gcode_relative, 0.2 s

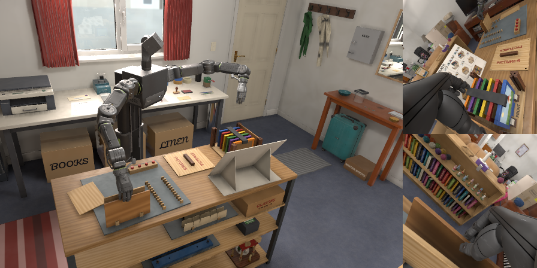R 522 -690 147, 0 0 -100, 89 -45 0, 2, tips 13 29 104, 18 43 106, 4 44 104, -10 44 103, -23 41 92. L 591 319 340, 0 0 -100, -37 93 0, 81, tips 13 10 103, 18 -89 104, 3 -90 105, -11 -90 102, -24 -88 86. Base. Camera 1264 -1444 1079, -41 77 -48, 86 51 9

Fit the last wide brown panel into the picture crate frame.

T1 G91 G1 X0.0 Y0.0 Z0.0 A0.0 B0.0 C0.0 S0.0
T1 M100 (middle) -0.1 1.1 0.8
